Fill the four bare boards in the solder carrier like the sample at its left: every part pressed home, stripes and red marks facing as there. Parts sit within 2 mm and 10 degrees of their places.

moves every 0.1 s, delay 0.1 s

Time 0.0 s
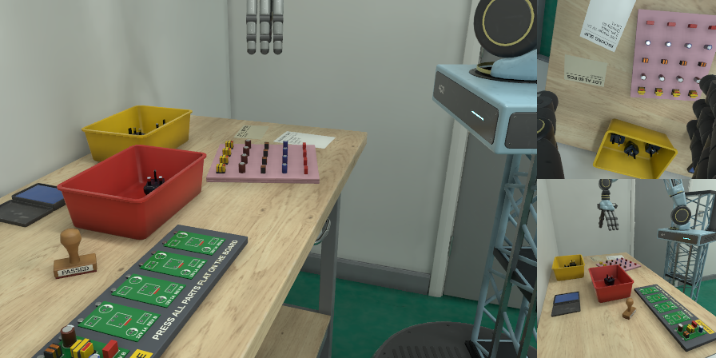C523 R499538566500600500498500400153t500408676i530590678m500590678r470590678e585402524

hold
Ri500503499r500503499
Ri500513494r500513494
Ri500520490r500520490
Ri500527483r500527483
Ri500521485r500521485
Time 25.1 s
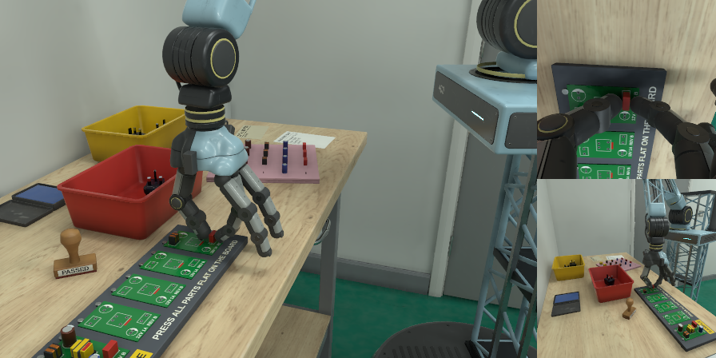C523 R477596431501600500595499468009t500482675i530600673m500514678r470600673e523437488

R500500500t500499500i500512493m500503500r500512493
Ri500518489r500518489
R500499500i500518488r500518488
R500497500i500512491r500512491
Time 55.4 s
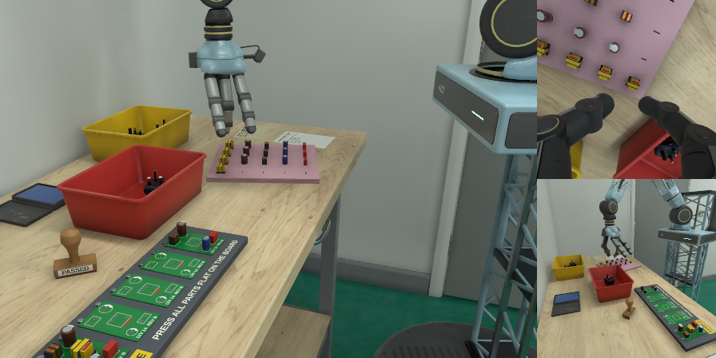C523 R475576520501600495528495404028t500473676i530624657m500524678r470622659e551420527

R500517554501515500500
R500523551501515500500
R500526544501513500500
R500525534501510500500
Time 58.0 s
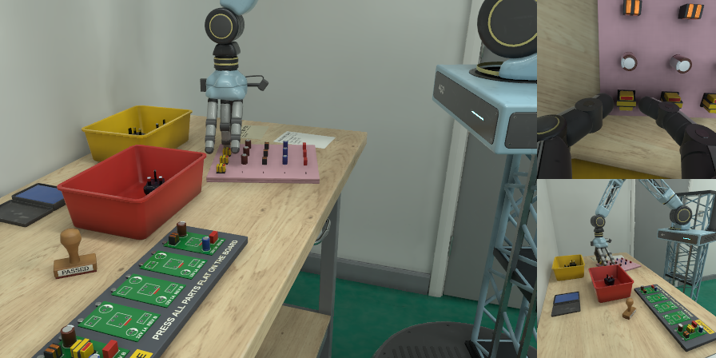C523 R475597554500600497496497400028t500473676i530624657m500524678r470622659e543434544

hold
Rt500505500m500496500r500502498
Rt500506500m500494500
Rt500506500
Rt500506500m500494500
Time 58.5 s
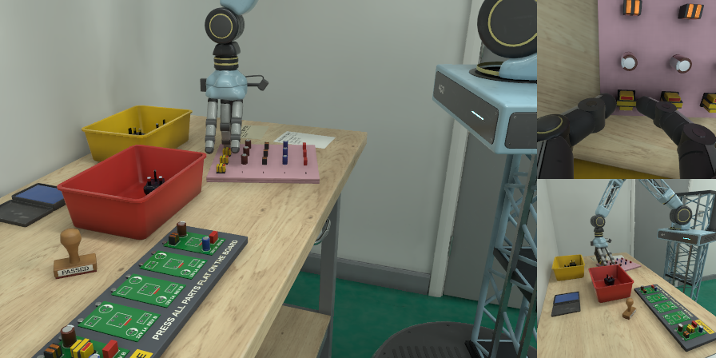C523 R475597554500600497496497400021t500477676i530624657m500520678r470622660e543434544

Rt500502499m500496499
Rt500504498i500496504m500493497r500500499
Ri500493505r500497502
Rt500506498i500493506m500492497r500496503
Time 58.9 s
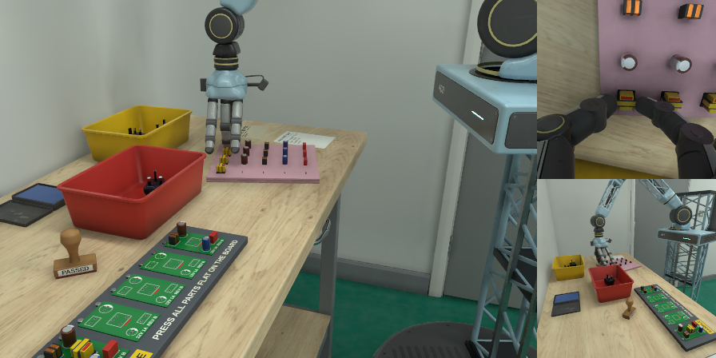C523 R475597554499600497496497400018t500478676i530623659m500519678r470619662e543434544

Ri500492506r500498501
Ri500493505
R500499500i500492505r500502498
R500497500i500492505
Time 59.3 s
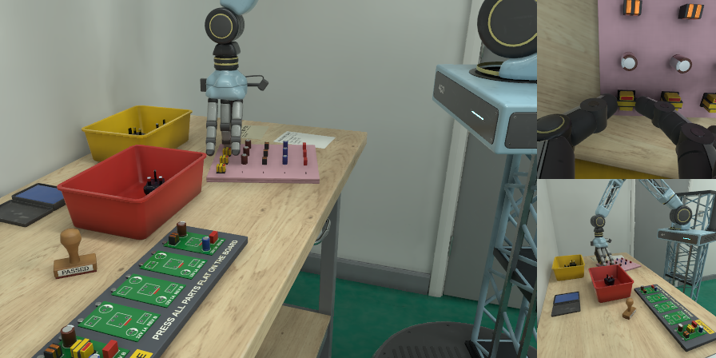C523 R475597554500600497496497400018t500478676i530613666m500519678r470610669e543435544

R500492500
R501486500
R501478498
R500470494e513482488
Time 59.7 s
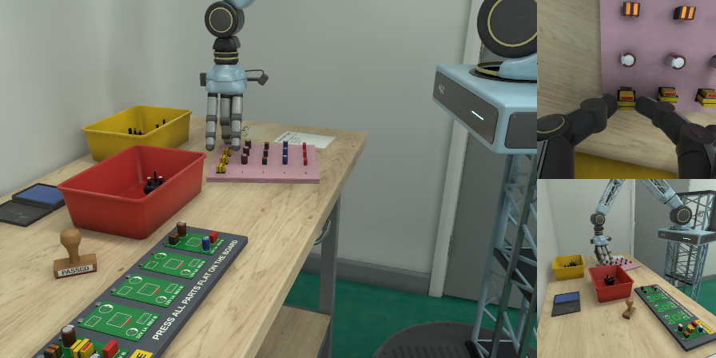C523 R475593554499600497496497400018t500478676i530606670m500519678r470609670e545432544

R499467486500501499500
R499473475500502499500
R498480465500502500500
R498484456500503500500
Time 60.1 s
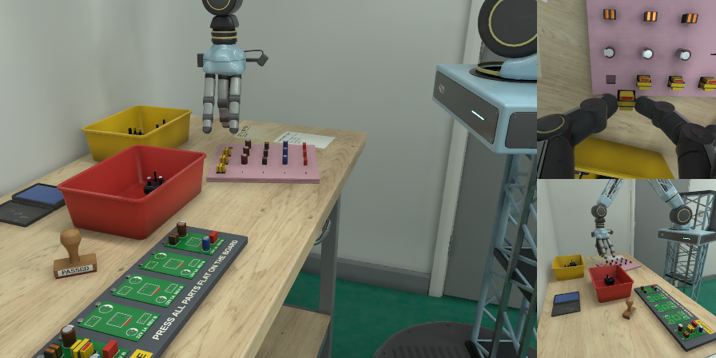C523 R475580546500600497494497400018t500478676i530606670m500519678r470609670e550424537

R498486450500504500500
R498489447500504499500
R497492447500503499500
R498496446499503500500
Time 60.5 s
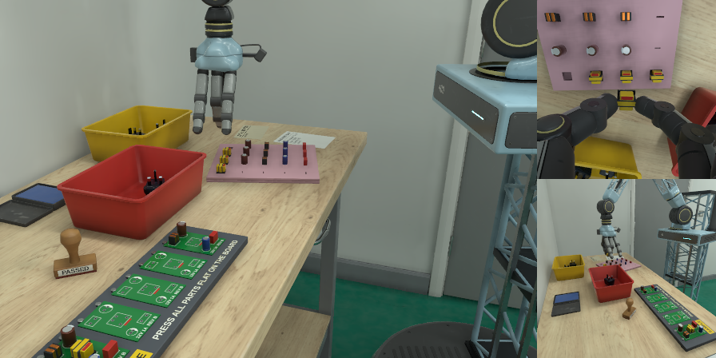C523 R474575524500600497489497401018t500478676i530606670m500519678r470609670e551419524

R498497446499504500500
R498498446500504500500
R497500446500504500500
R497501446499503500500
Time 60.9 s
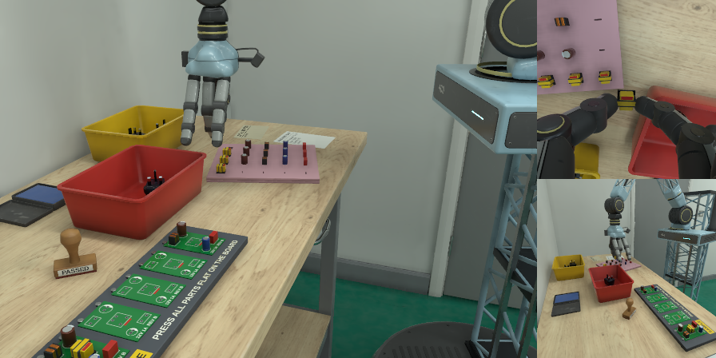C523 R473574500499600497483497401018t500478676i530606670m500519678r470609670e549417512

R498500447499503500500
R498500447500504500500
R498500445500504500500
R497500446500504500500
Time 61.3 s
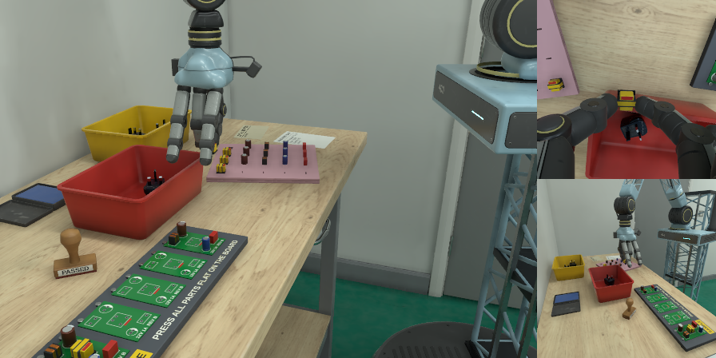C523 R471574476499600497477497403018t500478676i530606670m500519678r470609670e546417500

R497502447499503500500
R498506446499503500500
R498512447500504500500
R497518448500504501500
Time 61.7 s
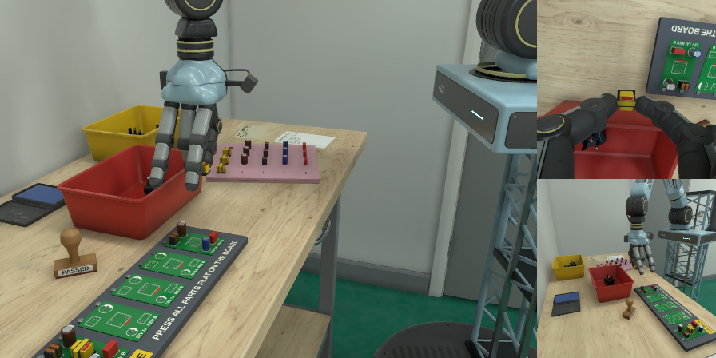C523 R470576453499600497472497404018t500478676i530606670m500519678r470609670e542419487

R498522454500503500500
R498522462499502500500
R499520473499502501500
R499515483
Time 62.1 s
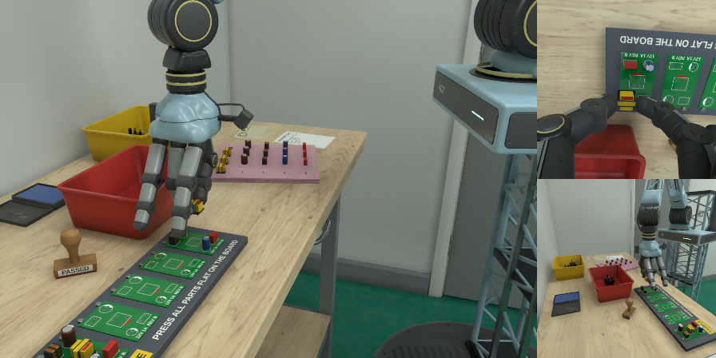C523 R469585434499600497468497405018t500478676i530606670m500519678r470609670e535426474

R500508491
R500503497
hold
hold
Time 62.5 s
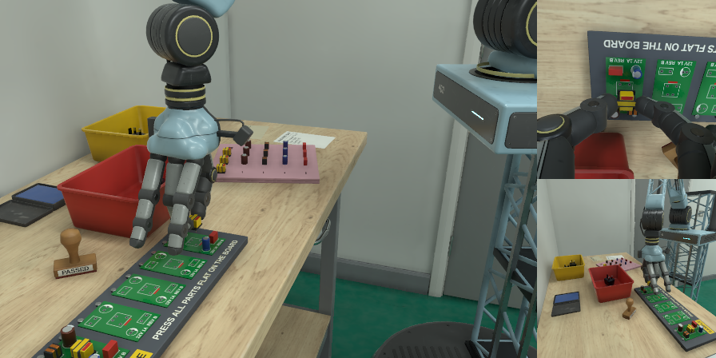C523 R469588430499600497467497406018t500478676i530606670m500519678r470609670e533429470

hold
R499506501
R498511502
R499513502
R500511501499499500500
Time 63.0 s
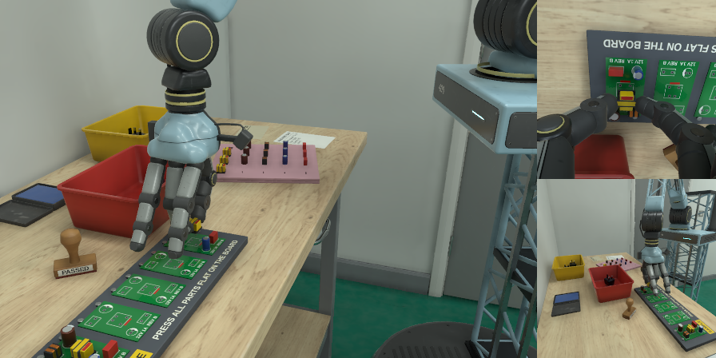C523 R469591431499600497467497406018t500478676i530606670m500519678r470609670e531430470

R500509500
R500507500500500500500
R500504500
hold
